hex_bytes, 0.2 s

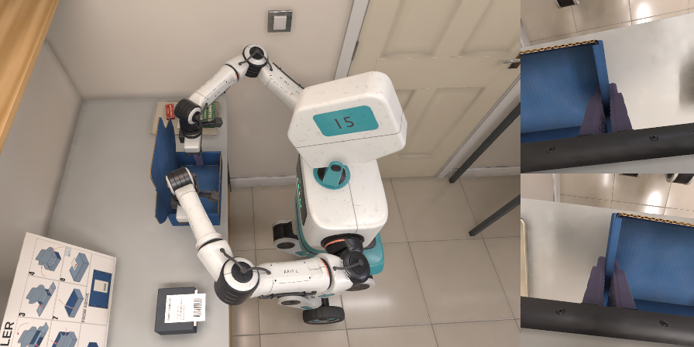R -203 1067 700, 0 100 0, 2 0 -100, 9. L -198 1067 465, 1 100 0, 2 0 -100, 9. Base. Camera 2005, 1 86 52, 100 -1 0

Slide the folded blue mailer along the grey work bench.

800800800800800800FF0800800800800800800FF09098017D9
